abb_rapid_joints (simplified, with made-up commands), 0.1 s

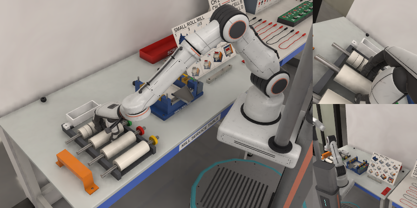R joints -52 34 99 -80 55 99, 578 418 844, 16 -4 -99, 95 -25 17, 43, tips 21 34 176, 33 99 178, 9 99 177, -14 57 87, -29 57 78. Torso joints 470. Base. Camera -81 1126 1762, 40 -67 -63, -86 -51 0
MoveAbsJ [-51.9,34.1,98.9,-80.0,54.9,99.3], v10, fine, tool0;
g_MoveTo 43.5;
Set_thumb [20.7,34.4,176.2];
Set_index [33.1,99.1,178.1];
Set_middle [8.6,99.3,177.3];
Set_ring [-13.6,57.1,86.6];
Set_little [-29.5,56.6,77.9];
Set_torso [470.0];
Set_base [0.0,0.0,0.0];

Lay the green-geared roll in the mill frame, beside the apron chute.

MoveAbsJ [-52.0,33.8,98.9,-80.3,55.3,99.0], v20, fine, tool0;
g_MoveTo 28.8;
Set_thumb [23.8,62.9,168.4];
Set_index [31.5,83.4,174.8];
Set_middle [8.1,85.6,173.2];
Set_ring [-14.6,58.1,82.6];
Set_little [-29.5,57.6,74.9];
Set_base [0.1,-0.1,0.0];
